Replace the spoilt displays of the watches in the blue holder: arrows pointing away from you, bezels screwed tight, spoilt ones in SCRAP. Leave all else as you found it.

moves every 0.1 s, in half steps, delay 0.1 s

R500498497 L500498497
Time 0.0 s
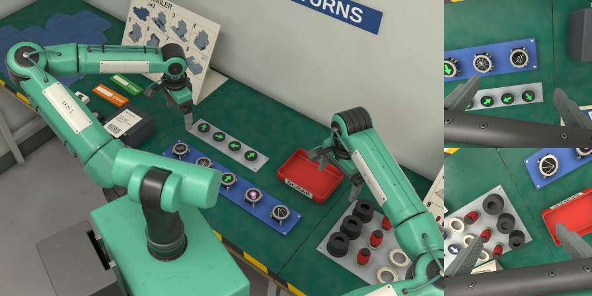C549 R567755439500600500447500585110e595719352 L460764513500600501448500585110e372693487

B501504505
B503513518
B505525535
B506535551
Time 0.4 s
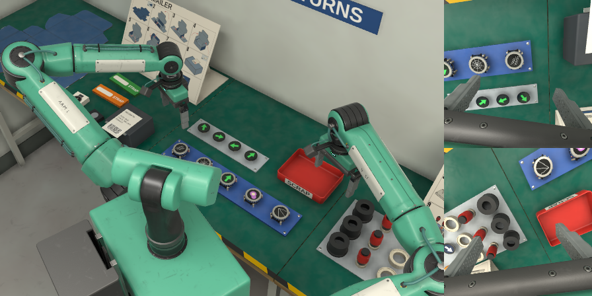C549 R562755449499600501443499582110e594719364 L452763517500600501444499583110e364693488

B507543561
B508548567
B508548567
B507543562
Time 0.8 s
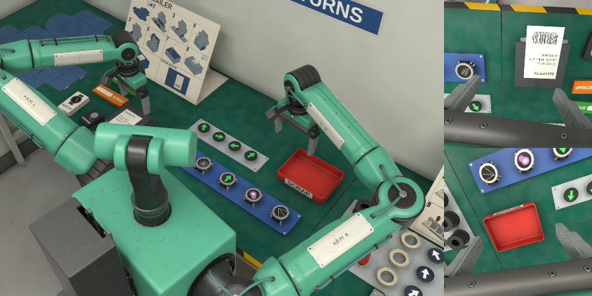C549 R535755486500600500429500570110e583719407 L415764533500600500429500571110e335693486

B505535551
B504525536
B502512518
hold
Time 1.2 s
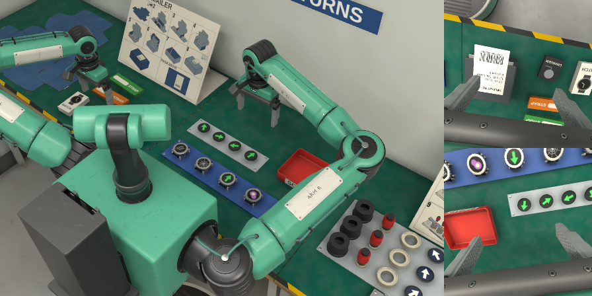C549 R516755504500600500421500562110e574719431 L391764538501600500422500562110e318693482

hold
hold
hold
hold
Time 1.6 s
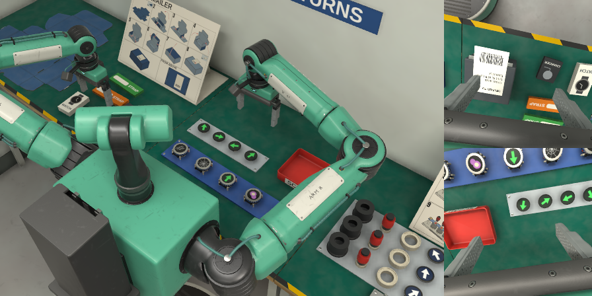C549 R517755504500600500421500562110e574719431 L392764537500600501422500562110e318693482

hold
hold
hold
hold
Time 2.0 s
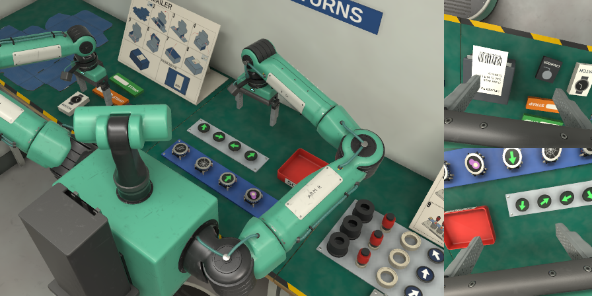C549 R517755504500600500421500562110e574719431 L392764537500600501422500562110e318693483

hold
hold
L501500496
L506504494498498496500e495516509
L511508491496496493500e490528513
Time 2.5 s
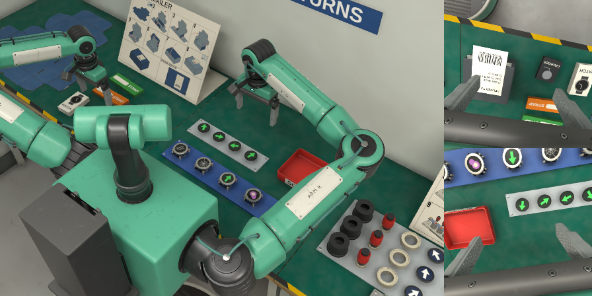C549 R517755504500600500421500562110e574719431 L392764537500600500422500562110e317694483

L515514490496494490500e489538517
L521518490494492489500e486548523
L529522487493492487500e485560530
L538524484491492486500e488570536
